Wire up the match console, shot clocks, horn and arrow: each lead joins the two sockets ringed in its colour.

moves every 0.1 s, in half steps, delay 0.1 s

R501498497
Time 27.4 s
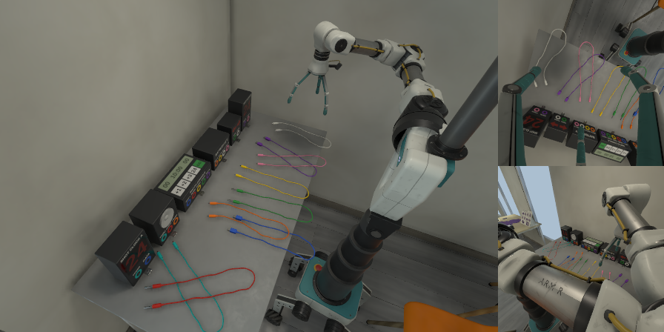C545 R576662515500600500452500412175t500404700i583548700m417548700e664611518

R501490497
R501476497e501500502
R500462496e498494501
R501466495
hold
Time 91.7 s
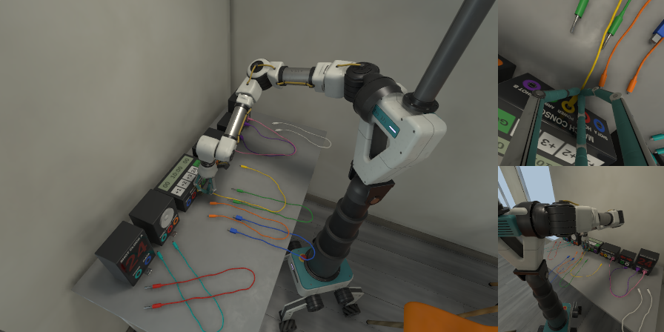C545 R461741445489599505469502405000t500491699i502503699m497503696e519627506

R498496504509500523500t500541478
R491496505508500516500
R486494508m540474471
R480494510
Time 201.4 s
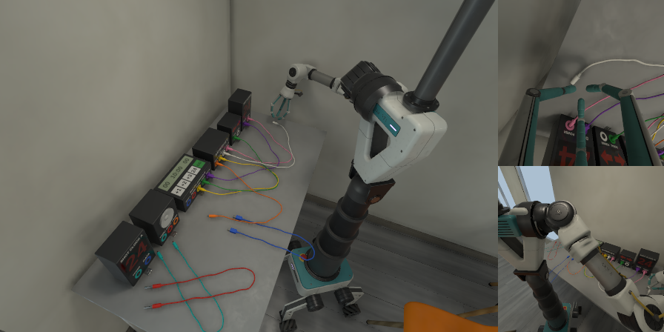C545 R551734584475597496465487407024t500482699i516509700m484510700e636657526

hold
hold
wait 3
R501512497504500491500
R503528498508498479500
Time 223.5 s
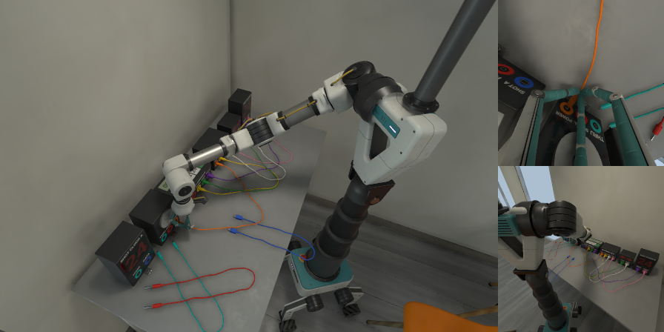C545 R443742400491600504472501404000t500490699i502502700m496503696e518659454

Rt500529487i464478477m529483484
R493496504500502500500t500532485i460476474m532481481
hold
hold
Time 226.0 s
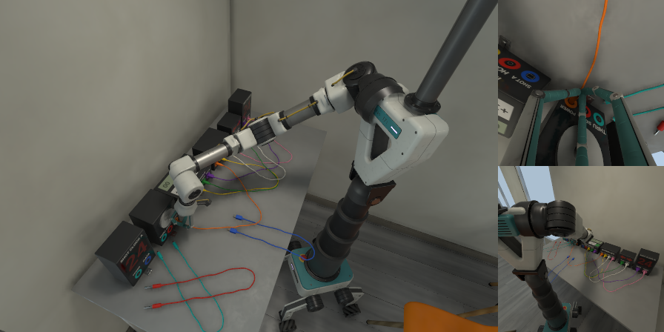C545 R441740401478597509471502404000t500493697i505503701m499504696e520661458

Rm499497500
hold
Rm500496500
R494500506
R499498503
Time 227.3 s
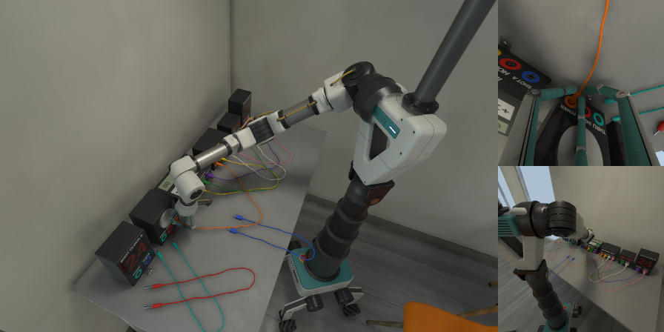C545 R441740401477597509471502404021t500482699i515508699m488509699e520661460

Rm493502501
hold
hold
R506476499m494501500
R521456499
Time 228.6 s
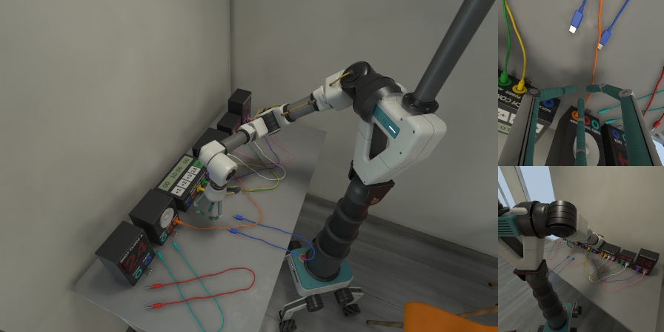C545 R473729408475597500467492406024t500481699i516510699m484509700e534669488

R619516527490504499500
R610514525491504501500
R587510520493504500500e562516549
R562506514e552518532
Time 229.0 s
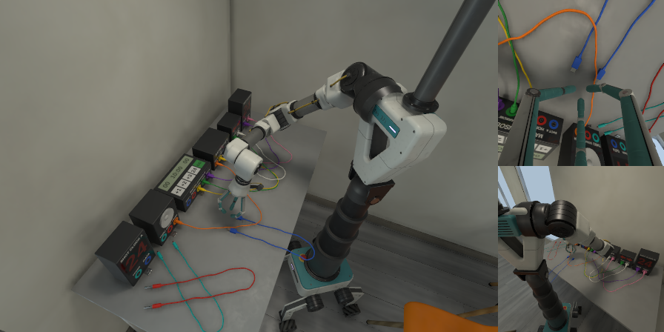C545 R493732412475597495465486408024t500481699i516510699m484509700e546672499

R535504507e533512515
hold
R504500500500500500500
hold
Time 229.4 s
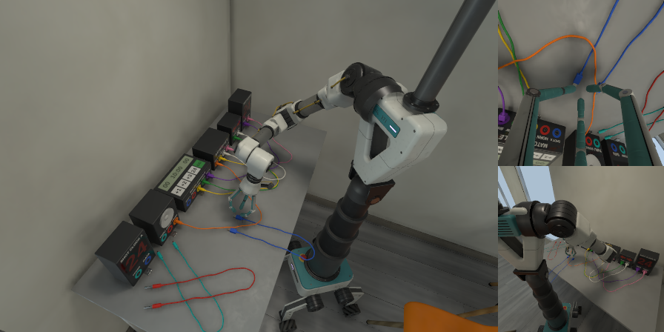C545 R499733414475597494464485408024t500481699i516510699m484509700e550674501

hold
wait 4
R508512493504494491500
R513526490509488480500
R516540488514484473500
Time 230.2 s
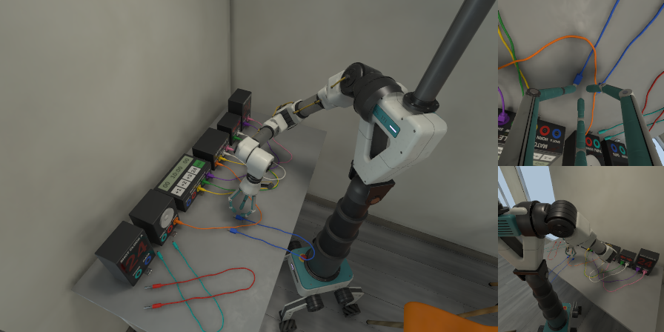C545 R500734414478597494465487407024t500481699i516510699m484509700e549675499

R514544489516484472500
R514546492513488478500
R510544494506492487500
R506536499
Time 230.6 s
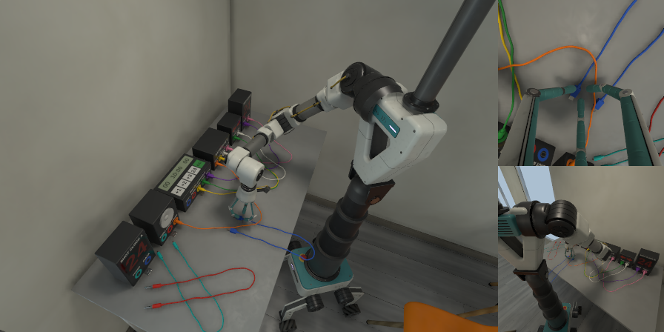C545 R503743413494600501472499404024t500481699i516510699m484509700e546676492

R504526500
R502512499
hold
hold
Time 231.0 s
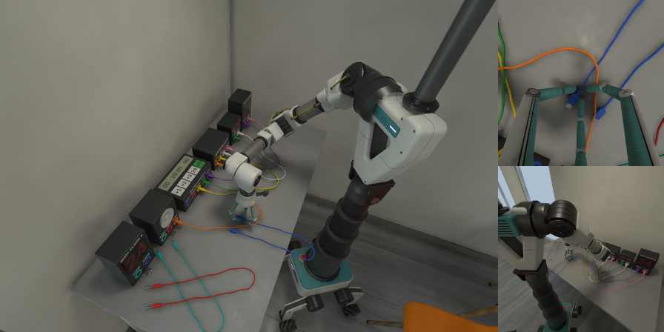C545 R504748413495600501473500404024t500481699i516510699m484509700e547677492

Rt500502500i498499500m503499500
R502500499t500505500i496498500m505498500
Ri496498500m505497500
Rt500505500i496498500m504497500
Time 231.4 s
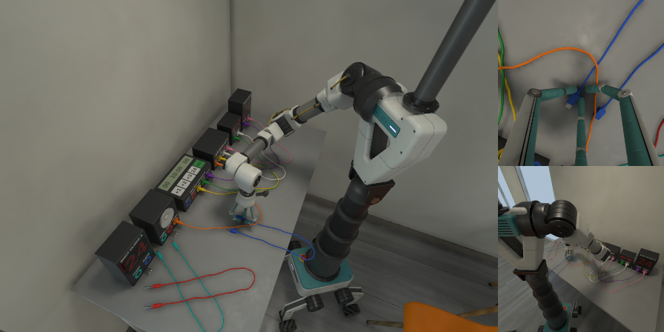C545 R503748413495600501473500404016t500485699i513508699m488508700e547677492

Rt500499500i496498500m500499500
Rt500499500i496498501
Ri496497500
Ri496497500
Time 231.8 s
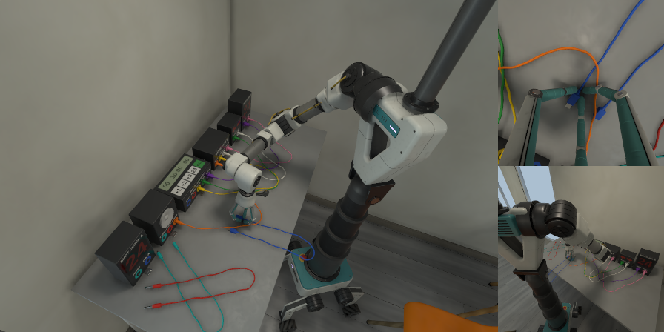C545 R503748413495600501473500404013t500485700i508505700m488507700e547677492

Ri495497500
Ri496497500
Rt500505499i496498498m506496498
Rt500512496i488493494m515491494
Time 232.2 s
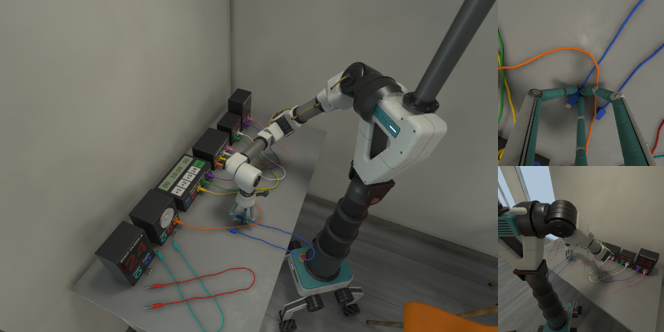C545 R503748413495600501473500404010t500485700i504502700m488507700e547677492

Rt500513495i487492493m516490493
Rt500513496m514491494
R503500498i489492494
Rt500511496i489493495
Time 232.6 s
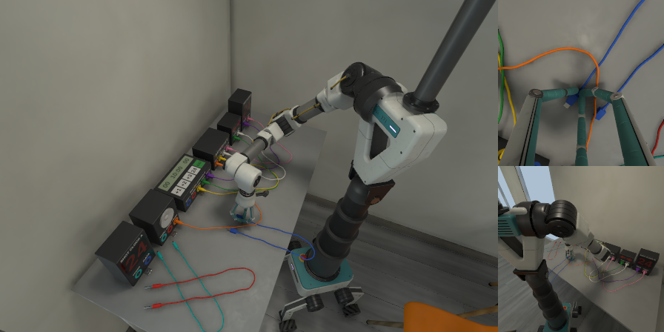C545 R504748413495600501473500404002t500487699i501502698m494506698e547677492

hold
R502498499
hold
hold
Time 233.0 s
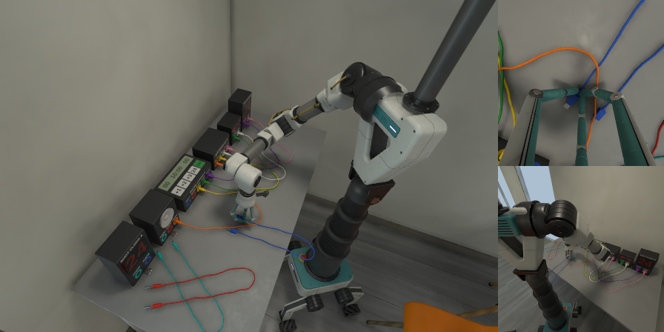C545 R504748413495600501473500404002t500487699i501502698m494506698e547677492

R502484499t500517494i482488490m519487491
R502468499t500522491i477485486m524484487
R497440499501500502500i476485486m524484487
R485424502501502502500t500522491m524484487
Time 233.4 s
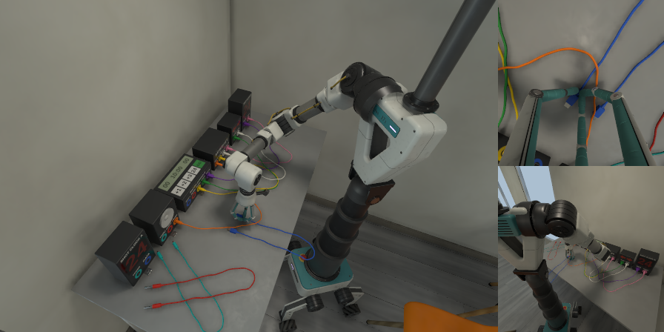C545 R503743413495600501473500404001t500488698i501501698m495505698e546676492

R450432506
R413456515503504501500
R387476518
R380488521502502503500
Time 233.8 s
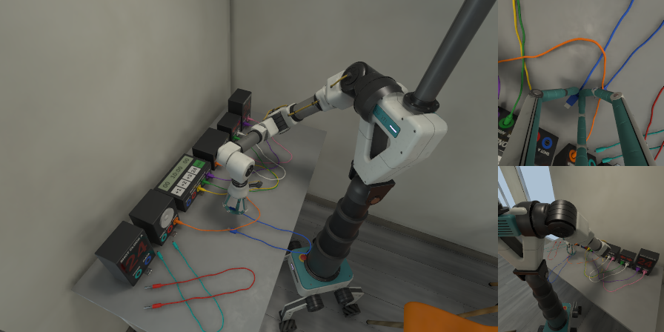C545 R490734415494600502472501404001t500488698i501501698m495505698e539672490

R378492522
R378496522500502504500
R388508523t500524491i474484485m525483486
R403522521502502503500t500527489i470482482m529481483
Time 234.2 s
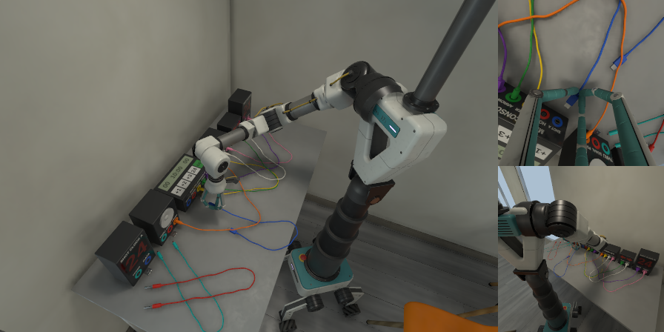C545 R468734419493600503471501404001t500488698i501501698m495505698e531667485

R430534516t500530487i467480479m533479480
R456536512t500531486i465479478m534478479
R481526507
R495510503499502503500
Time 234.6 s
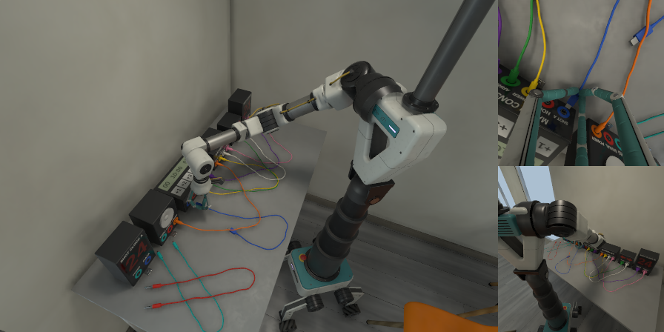C545 R458740422493600504470501405000t500488698i501501697m496505697e528665481

hold
hold
hold
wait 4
R492500498505500501500
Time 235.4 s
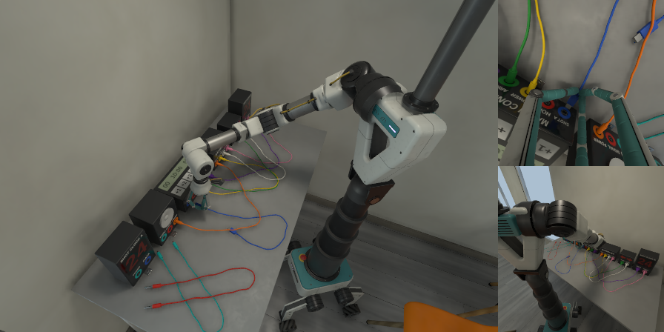C545 R458741422492600503469501405000t500488698i501501697m496505697e528666481

R483502499508502502500
R480502498
R485500502505502501500
R488498503503500501500
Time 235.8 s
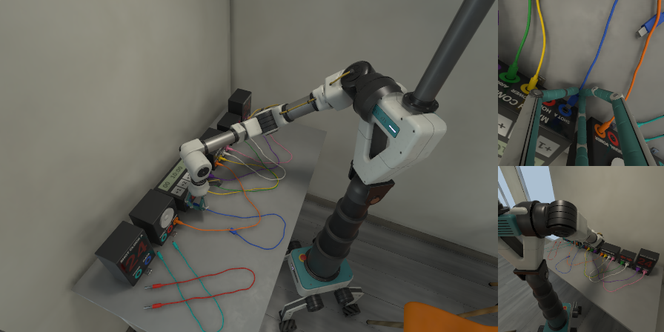C545 R455742422492599507469504405000t500488698i501501697m496505697e526665478

R490496503
R492498502
R492496502
hold
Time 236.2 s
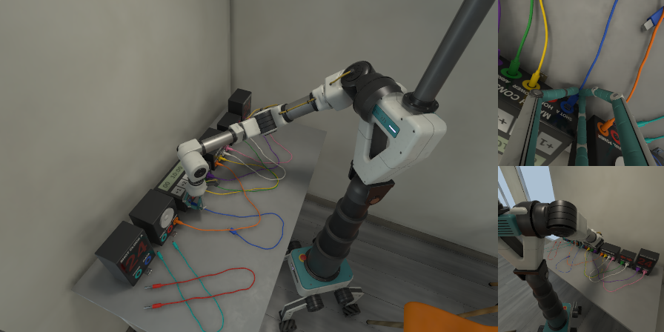C545 R453742423492599508469505405000t500488698i501501698m496505697e525664477

hold
hold
hold
hold
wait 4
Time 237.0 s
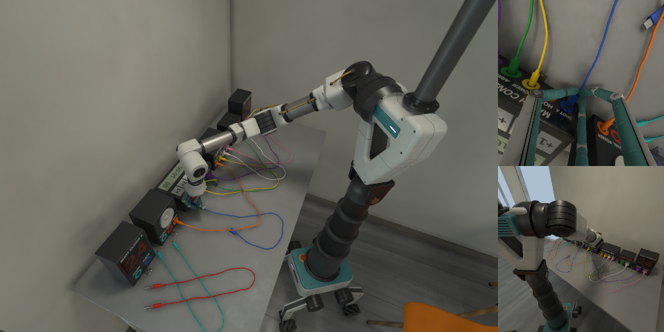C545 R452741423492599508469505405000t500488698i501501698m496505697e525664477

R496496505505500513500t500538481i457475469m541473471
R496496505510500524500t500540479i455474467m543472469
R494496506514500531500t500539480i456475468m542473470
R495496503512500532500t500534484i462479475m533475477
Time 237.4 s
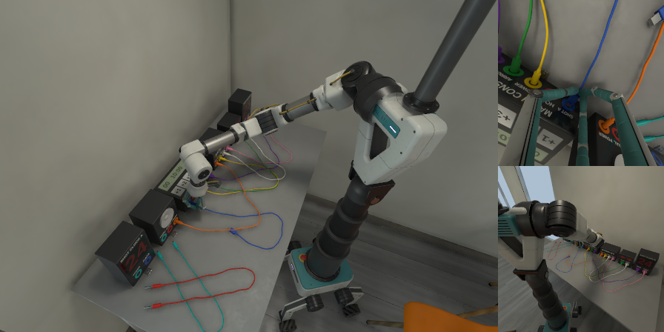C545 R452741424481597512468506405003t500488698i501500697m505509696e527665480

R489496504509500523500t500530487i467482480m522475483
R485494509t500526490i472485484m518478487
R479494512t500527489i470484483m519477486
R476492514t500528488i470483482m520476485
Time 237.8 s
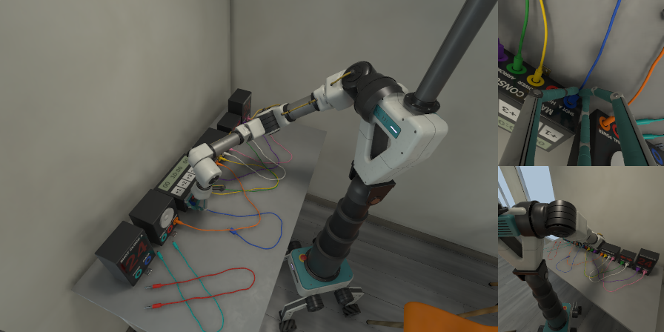C545 R450741424473595516468506406003t500488698i501500697m504510696e528666481

R481492511t500525490i473485485m517478487
Rt500526489i472484484m518477486
Rt500527489i470483483m519476486
R484492512t500528488i469483482m521476484
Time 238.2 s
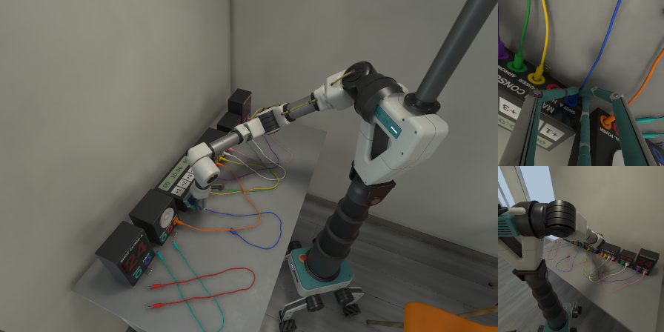C545 R450741424473595515468506406003t500488698i501500697m505510696e528665481

Rt500529488i468482481m522475484
Rt500530487i467481480m523474483
Rt500531486i466481479m524474481
Rt500532486i465480478m525473481
Rt500533485i464480477m526472480
Rt500534484i463479475m527472478
Rt500535483i462478474m528471477
R486492511t500536483i460478474m529471477
R491494508t500532486i465480478m525473481
R498494504t500528488i470483482m520476485
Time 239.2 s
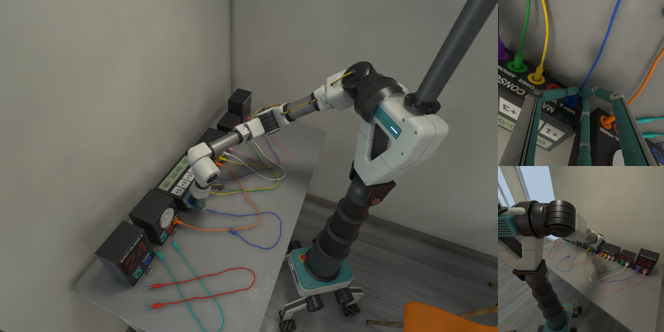C545 R450741424473595515468506406003t500488698i501500697m505510696e528665481

R502496499t500525490i473485485m516478487
R507498496t500523491i475486487m515480489
R507498496t500517494i484491492m508485493
Rt500504499i501501499m493493500
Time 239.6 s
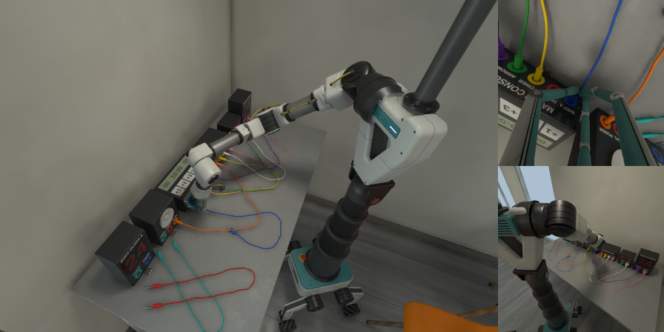C545 R450741424472595516467506406003t500487699i501500697m504510696e528666481

Rt500495501i514508502m482500503
Rt500494501i516509502m482500503
Rt500494501i517510504m489500502
R503496498t500498500i505503501
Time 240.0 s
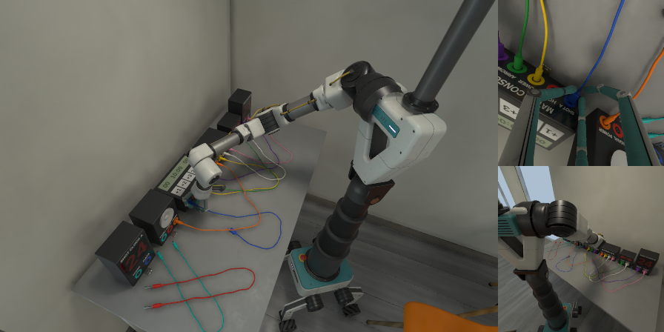C545 R451741424472595516468506406024t500481700i516509699m486510699e529666481

hold
Rt500501500i498499500
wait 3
R507476496
R515450491497498499500
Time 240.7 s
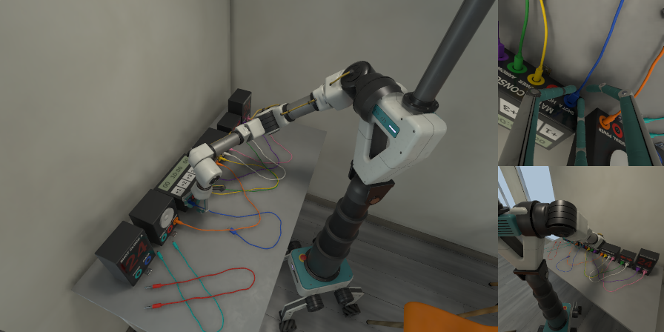C545 R451740424472595516468506406024t500482700i516509700m484509700e529666481

R528422476489494497500
R545414462481488495500
R559428443476484496500
R572454429476484496500
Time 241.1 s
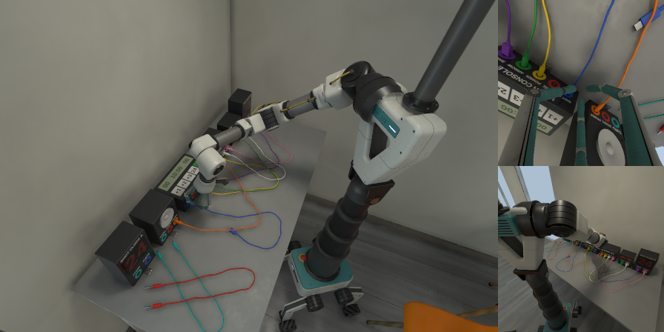C545 R458726417473596505473497404024t500482700i516509700m484509700e529664486

R567478432479488496500
R552490446484490496500
R530496468
hold
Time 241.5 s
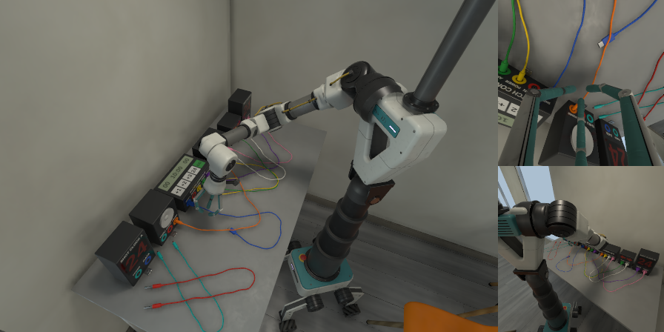C545 R467724406475597493480488403024t500482700i516509700m484509700e532667486

hold
R503498498
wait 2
B503505500
B508512500
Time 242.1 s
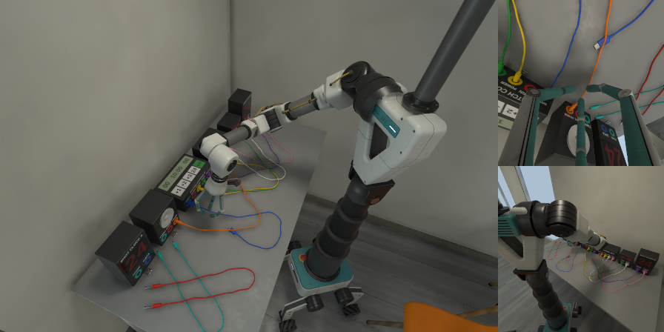C545 R468724406475597492480487403024t500482700i516509700m484509700e532667486

B515522500
B521530500
B526538499
B529544499
